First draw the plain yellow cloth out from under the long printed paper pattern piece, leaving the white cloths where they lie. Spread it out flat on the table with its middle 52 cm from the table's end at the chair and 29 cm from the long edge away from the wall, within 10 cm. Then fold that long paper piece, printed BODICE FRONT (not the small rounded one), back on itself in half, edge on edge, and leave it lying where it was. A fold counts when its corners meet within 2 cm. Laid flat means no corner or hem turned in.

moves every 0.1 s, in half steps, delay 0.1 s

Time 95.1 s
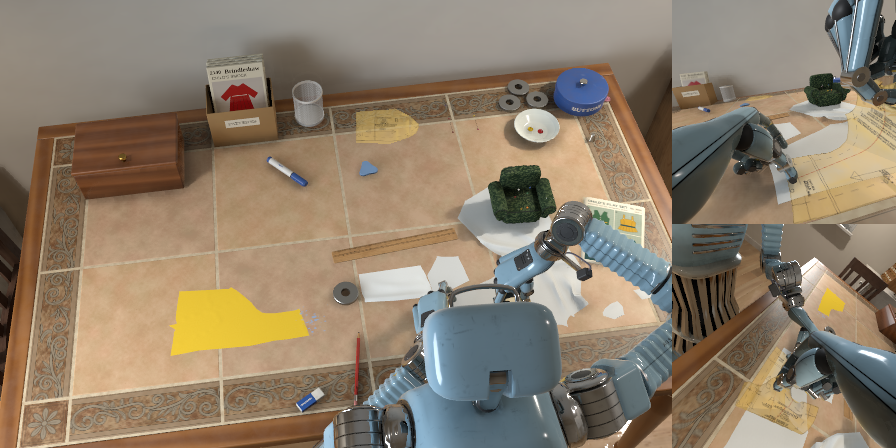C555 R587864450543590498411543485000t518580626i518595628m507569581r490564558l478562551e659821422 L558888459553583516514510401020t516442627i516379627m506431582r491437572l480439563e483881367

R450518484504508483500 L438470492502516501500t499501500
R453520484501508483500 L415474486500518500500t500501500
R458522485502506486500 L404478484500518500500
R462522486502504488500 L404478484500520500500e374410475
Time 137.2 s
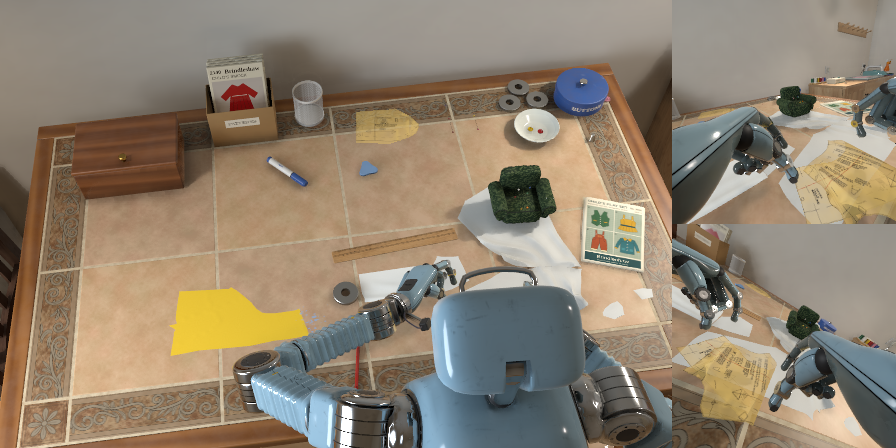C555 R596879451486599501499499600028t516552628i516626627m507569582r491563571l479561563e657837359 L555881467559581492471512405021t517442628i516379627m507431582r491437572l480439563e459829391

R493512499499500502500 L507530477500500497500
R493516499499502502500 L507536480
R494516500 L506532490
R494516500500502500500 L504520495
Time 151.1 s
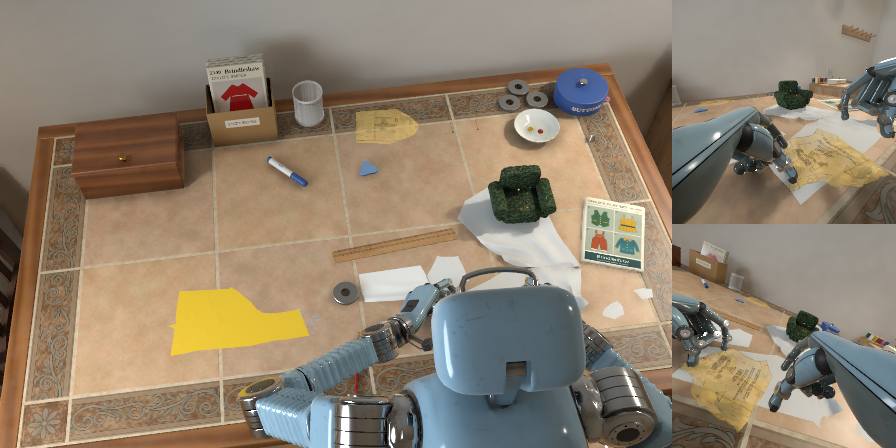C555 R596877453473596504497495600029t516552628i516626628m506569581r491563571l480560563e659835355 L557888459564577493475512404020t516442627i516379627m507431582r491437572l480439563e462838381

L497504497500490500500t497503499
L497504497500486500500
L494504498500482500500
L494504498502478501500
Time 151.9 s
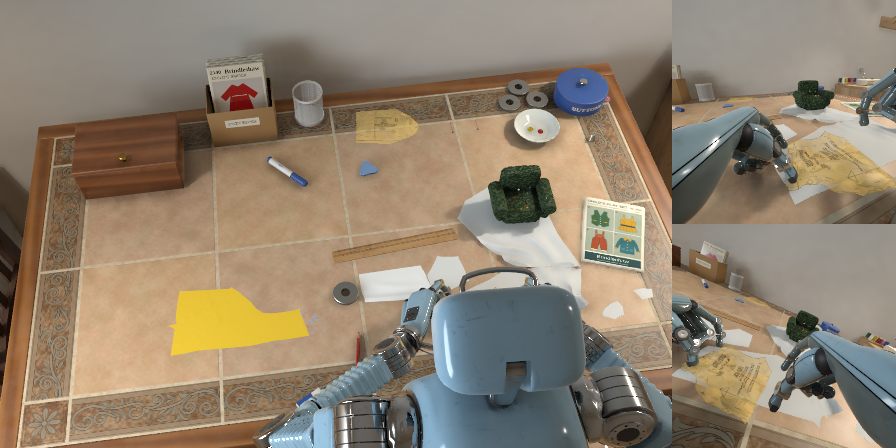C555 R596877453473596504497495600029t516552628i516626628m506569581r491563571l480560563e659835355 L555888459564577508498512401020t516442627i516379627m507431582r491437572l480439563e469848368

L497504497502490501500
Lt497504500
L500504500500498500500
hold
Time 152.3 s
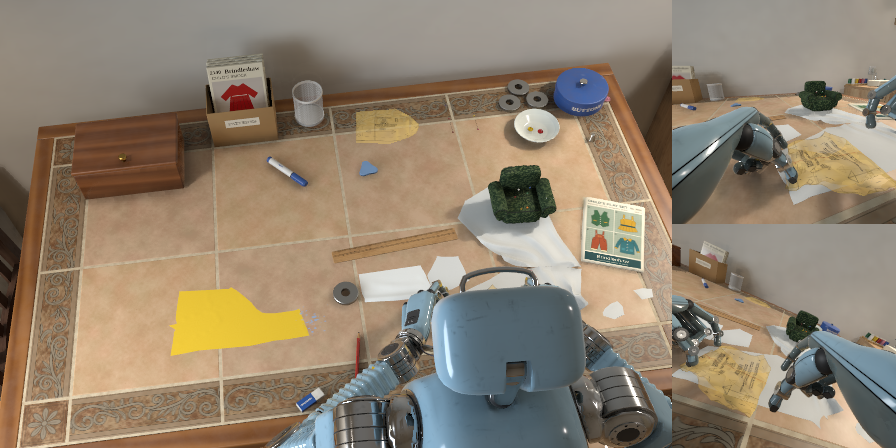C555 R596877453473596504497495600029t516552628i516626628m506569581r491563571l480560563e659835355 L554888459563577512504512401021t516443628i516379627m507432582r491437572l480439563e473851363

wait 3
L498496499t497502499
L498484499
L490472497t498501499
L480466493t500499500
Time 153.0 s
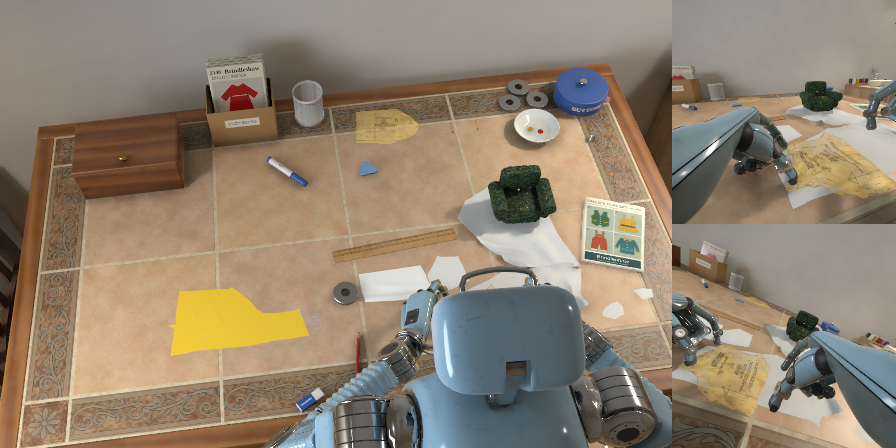C555 R596877453473596504497495600029t516552628i516626628m506569581r491563571l480560563e659835355 L554886459563577512504512401021t516443627i516379627m506432582r491437572l480439563e471850364

L469464490e459476499
L464464490
L468470491
L477478493
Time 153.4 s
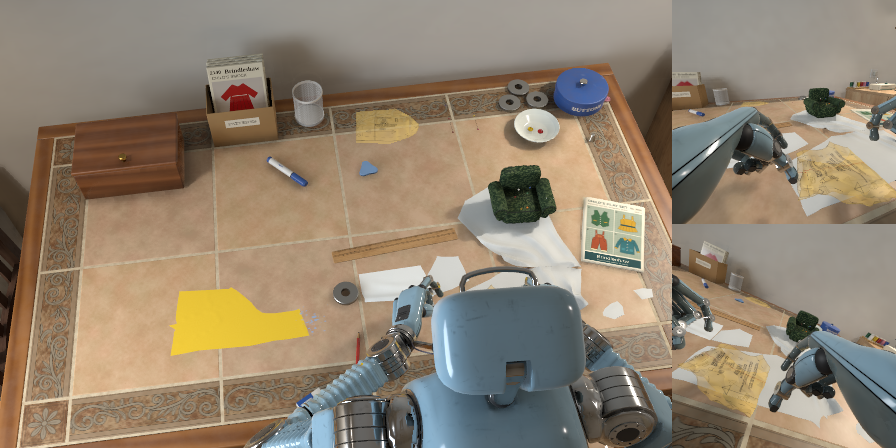C555 R596877453473596504497495600029t516552628i516626628m506569581r491563571l480560563e659835355 L548879457563577512504512401021t516443628i516379627m507431582r491437572l480439563e464846363

L487490497
L496496499
hold
L500500500
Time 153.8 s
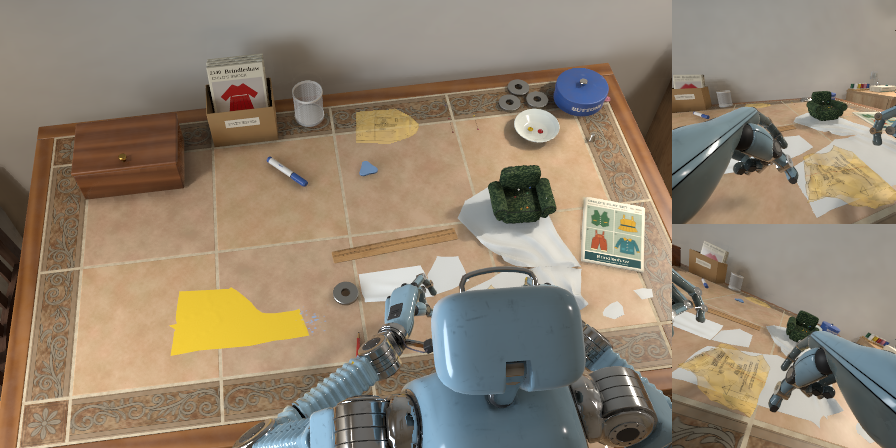C555 R596877453473596504497495600029t516552628i516626628m506569581r491563571l480560563e659835355 L545876457563577512504512401021t516443628i516379627m507431582r491437572l480439563e461843363

R502498501t500494500i500506500 L498500499t500506500i500494500
R510486501t500482499i500518500 L488496498t500518500i500482500
R524474502t500477500i500528499 L475490495500502503500t500522501i500471500
R540466505500496506500 L459480489t499524500i500476500
R553464508499492510500t500486499 L445474487499504504500t499520498i500483499
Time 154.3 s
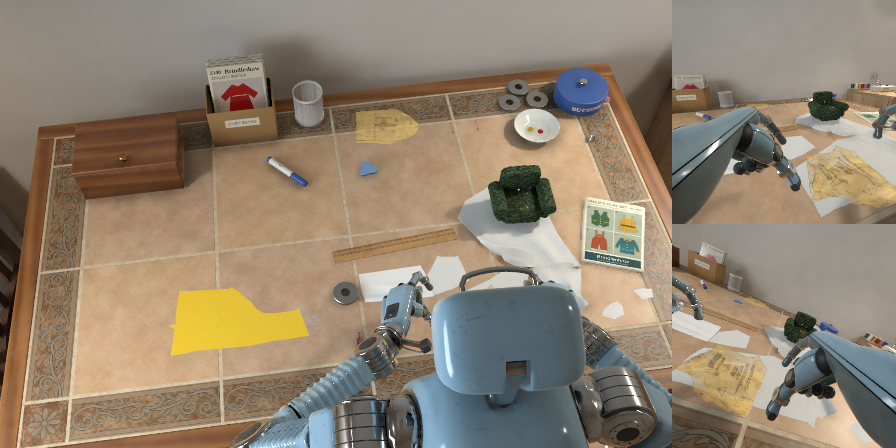C555 R599873453472596504496495600059t516534628i516649628m507569581r491563571l480560563e664829355 L541875456562578512503513401050t517460629i516356628m507432582r491437572l480439563e456840361

R566468509500488516500t500491498 L435470487500504506500t499515497
R573472510502484520500 L429468487500504506500t500509498e437430488
R573474510502482520500 L429468485499504504500
R569476511503484518500 L431466486499504504500
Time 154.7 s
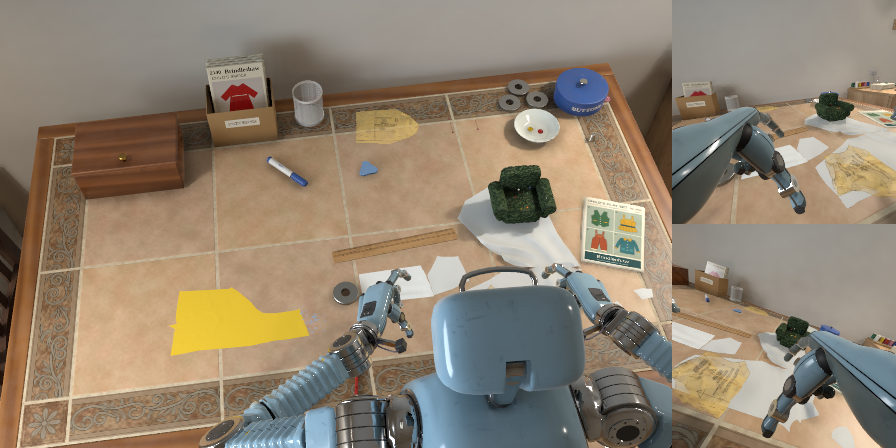C555 R613867455460592501487494599073t516523626i516655627m507569581r491563571l480560563e678802358 L526868453559580510500513401072t516477627i516345627m507432581r491437572l480439563e443825358

R553480511501490514500 L434470486499504504500t500500499
R535486506499494510500 L442474488500504506500t500499500
R516492503 L461482490
L477490493
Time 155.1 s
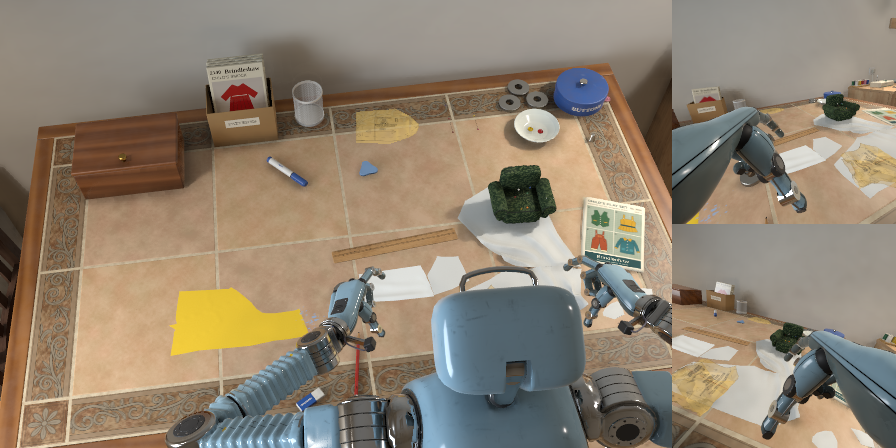C555 R623863457452588498480491598073t516522626i516655627m507569581r491563571l480560563e681784367 L513862450556582508497512401071t516476627i516345627m507432581r491437572l480439563e435812354

R500500500500500500500 L487496497t500501500
hold
hold
hold
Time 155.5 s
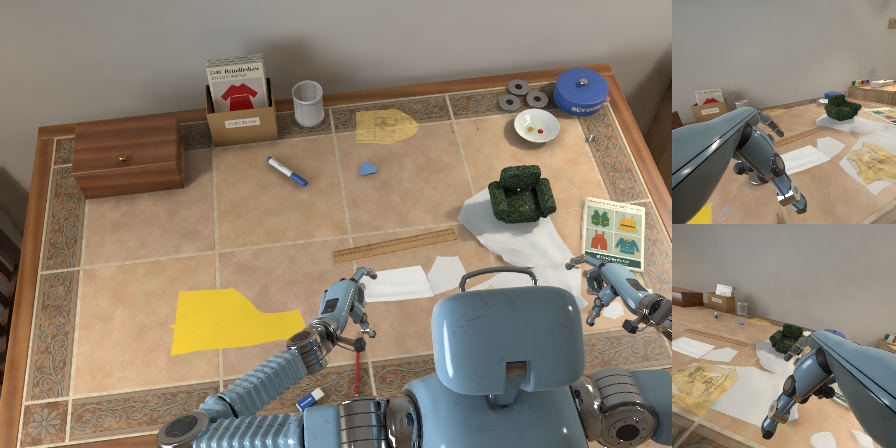C555 R623862457452588498480491598073t516522626i516655627m507569581r491563571l480560563e681784367 L510861449557582508497512401072t516477626i516345627m507432581r491437572l480439563e434810353

hold
hold
hold
hold
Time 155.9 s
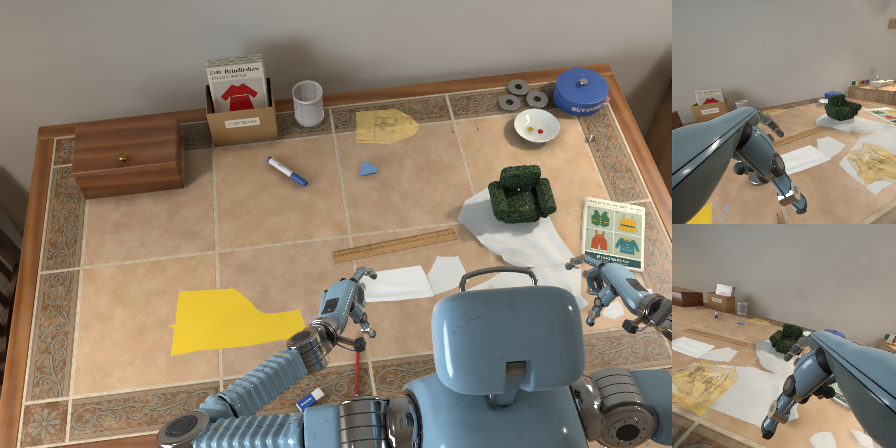C555 R623862457452588498480491598073t516522626i516655627m507569581r491563571l480560563e681784367 L510861449557582508497512401072t516477627i516345627m507432581r491437572l480439563e434810353

hold
hold
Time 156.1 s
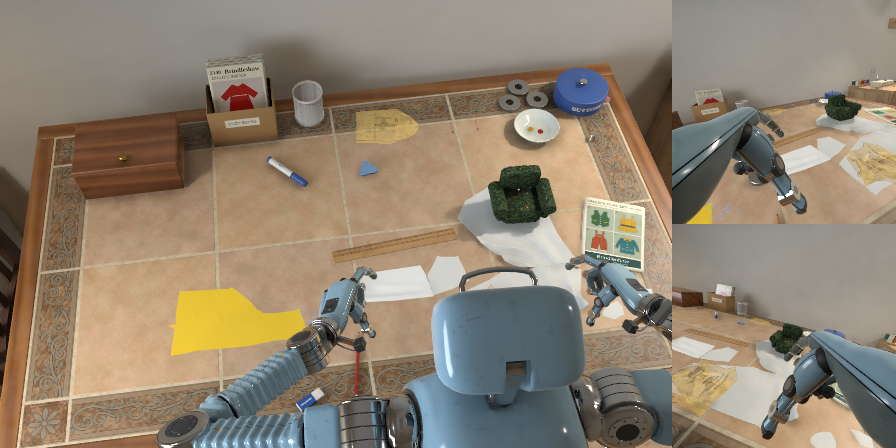C555 R623862457452588498480491598073t516522626i516655627m507569581r491563571l480560563e681784367 L510861449556582508497512401072t516477627i516345627m507432581r491437572l480439563e434811353

hold
hold
hold
hold
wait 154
done
